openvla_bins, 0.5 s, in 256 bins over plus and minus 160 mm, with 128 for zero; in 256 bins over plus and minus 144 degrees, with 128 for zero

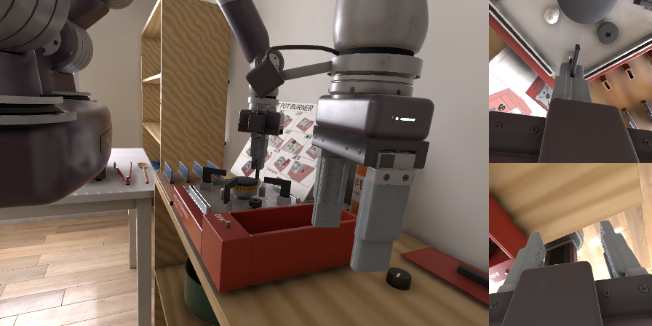R 94 64 262, -7 97 21, 16 22 -96, 69. L 31 2 670, -8 97 21, -93 -15 33, 3. Base. Camera 262, 7 -97 -22

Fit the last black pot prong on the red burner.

128 128 128 128 128 128 187 128 132 129 128 128 128 0 128 128 128
